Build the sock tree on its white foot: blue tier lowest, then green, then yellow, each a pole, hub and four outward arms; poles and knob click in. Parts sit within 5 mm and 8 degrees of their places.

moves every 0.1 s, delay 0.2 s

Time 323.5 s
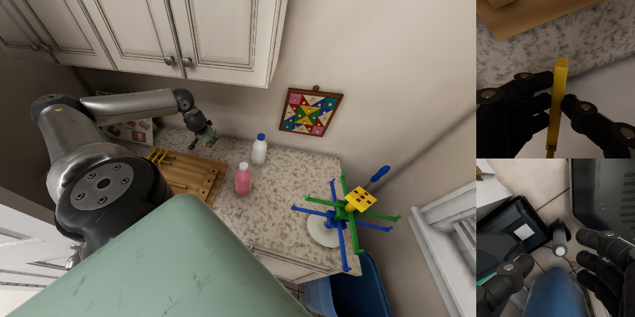C548 R561777177500600500428500570040t500470645i523528646m500528646r477528646e583631176 L467631399505585553421471555006t500513644i523490647m500490646r477489646e396555331 E545548

L549480481500511499500
L547480479499511499500
L546479478499511499500
Re500500500 L545479476500511499500e528490519
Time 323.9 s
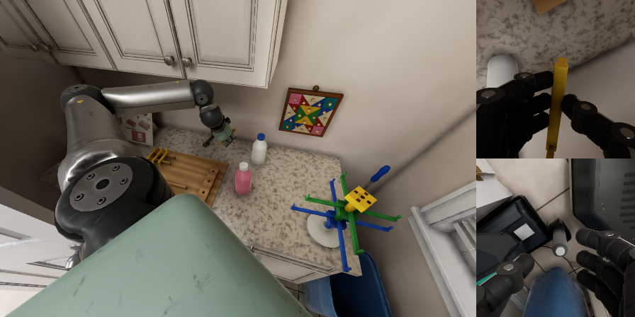C548 R561777177500600500428500570040t500470645i523528646m500528646r477528646e583631176 L489623392514585551431472567006t500513644i523490647m500490646r477489646e406554340 E545548

L544479475500511499500e530486518
L543478473500512499500
L543479470499512500500
L543478470500512500500e534477514
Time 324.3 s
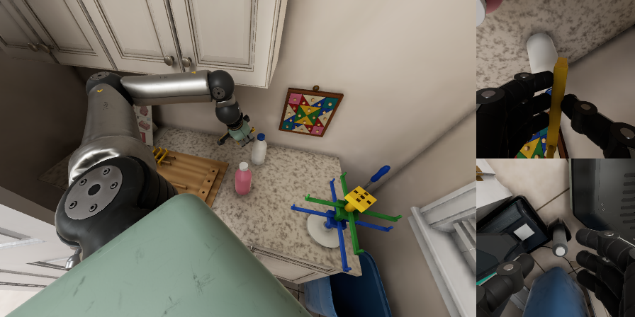C548 R561777176500600500428500570040t500470645i523528646m500528646r477528646e583631175 L509614382524585547443473577006t500513644i523490647m500490646r477489646e418550349 E545548

L542478471500512499500e533468509
L542476470500512499500e533461505
L540477469500513500500e534459501
L539476468500513500500e532457496
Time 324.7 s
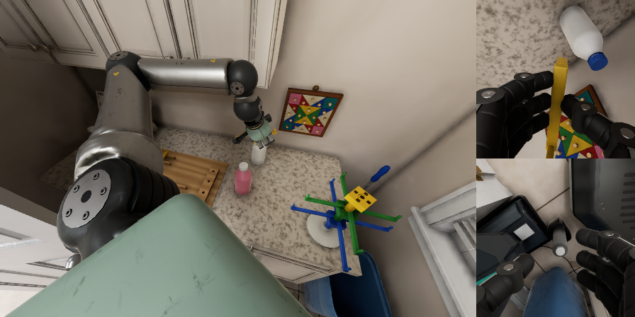C548 R561778176500600500428500570040t500470645i523528646m500528646r477528646e582631175 L527605369532585542458473587006t500513644i523490647m500490646r477489646e432540355 E545548

L538475467500514500500e532462494
L537474467500514501500e532471494
L536474466500514501500e532477494
L536474465501515501500e531479493
